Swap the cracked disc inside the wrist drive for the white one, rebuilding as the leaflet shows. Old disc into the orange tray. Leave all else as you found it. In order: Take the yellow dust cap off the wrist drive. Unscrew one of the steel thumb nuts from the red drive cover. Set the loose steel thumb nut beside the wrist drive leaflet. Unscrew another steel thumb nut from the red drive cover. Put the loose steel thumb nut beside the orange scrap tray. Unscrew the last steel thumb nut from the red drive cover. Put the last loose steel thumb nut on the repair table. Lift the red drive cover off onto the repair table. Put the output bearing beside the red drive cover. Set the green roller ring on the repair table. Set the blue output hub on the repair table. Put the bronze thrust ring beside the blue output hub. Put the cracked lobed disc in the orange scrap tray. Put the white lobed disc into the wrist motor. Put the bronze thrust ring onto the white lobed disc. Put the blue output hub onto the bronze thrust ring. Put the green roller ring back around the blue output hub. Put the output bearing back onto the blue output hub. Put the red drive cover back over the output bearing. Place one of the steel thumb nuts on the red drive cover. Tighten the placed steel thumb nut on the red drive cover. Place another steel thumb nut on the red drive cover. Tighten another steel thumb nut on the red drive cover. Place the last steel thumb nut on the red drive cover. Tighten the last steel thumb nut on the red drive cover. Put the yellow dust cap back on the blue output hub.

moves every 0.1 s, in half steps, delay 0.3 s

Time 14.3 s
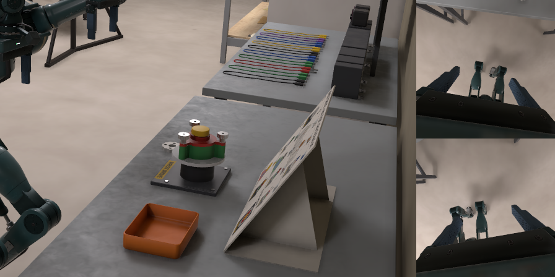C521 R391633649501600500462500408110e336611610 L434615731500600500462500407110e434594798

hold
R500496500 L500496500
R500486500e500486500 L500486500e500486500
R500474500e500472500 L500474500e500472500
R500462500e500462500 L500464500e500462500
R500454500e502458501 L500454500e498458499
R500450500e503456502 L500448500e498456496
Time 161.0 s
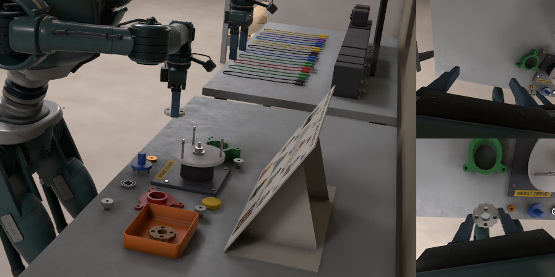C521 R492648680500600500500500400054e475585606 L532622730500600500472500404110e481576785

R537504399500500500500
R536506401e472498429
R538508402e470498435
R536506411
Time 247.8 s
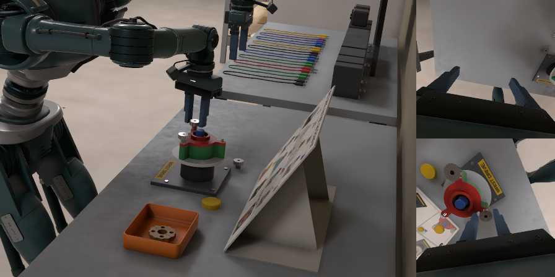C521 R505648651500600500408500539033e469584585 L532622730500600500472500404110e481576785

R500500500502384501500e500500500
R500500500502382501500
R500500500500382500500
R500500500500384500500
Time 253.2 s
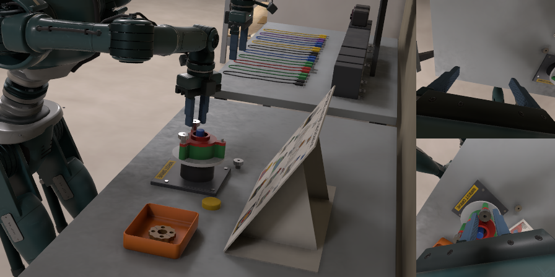C521 R505648651500600500558500582033e469582585 L532622730500600500472500404110e481576785

R500500500503386500500
R500500500500384500500
R500500500500384500500
R500500500502384501500
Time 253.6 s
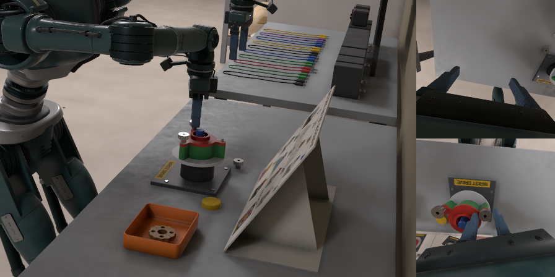C521 R505648651500600500475500597033e469583585 L532622730500600500472500404110e481576785

R500500500503384500500e500498500
R500500500501384498500
R500500500500392500481
R500500500500434500500
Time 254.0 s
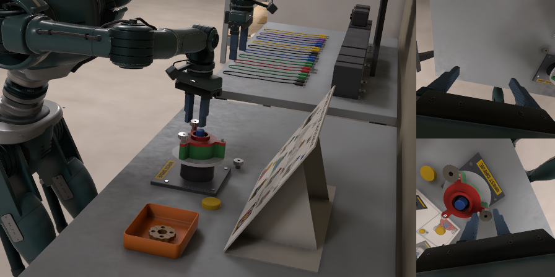C521 R505648651499600500409499542033e469584585 L532622730500600500472500404110e481576785

R502500501500478500500
hold
hold
hold
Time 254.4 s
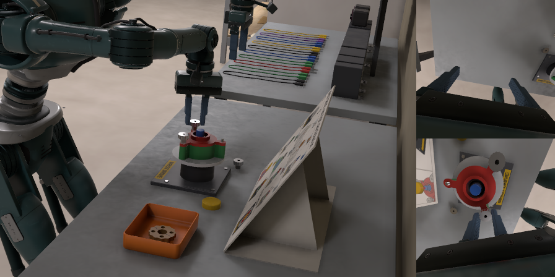C521 R505648651500600500402500482025e469584585 L532622730500600500472500404110e481576785

R503500500500540500500
R503500500500578500500
R503500500500592500500
R503500500500594500500
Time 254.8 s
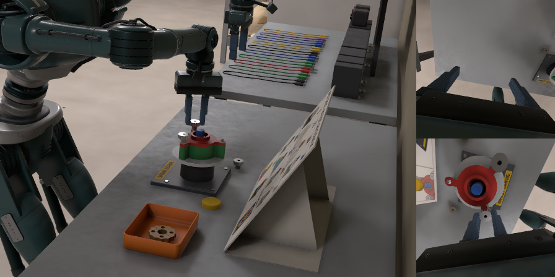C521 R505648651500600500400500492025e469584585 L532622730500600500472500404110e481576785

R503500500498596499500
R502500501498596499500
R502500501498596499500
R502500501498594499500
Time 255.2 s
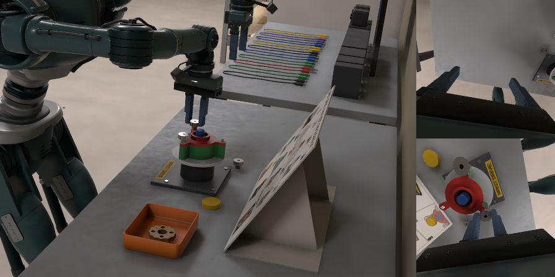C521 R505648651500600500418500557025e469583585 L532622730500600500472500404110e481576785

R502500501498594499500
R502500501498592499500
R502500501498592499500e500490503
R502500501498592499500
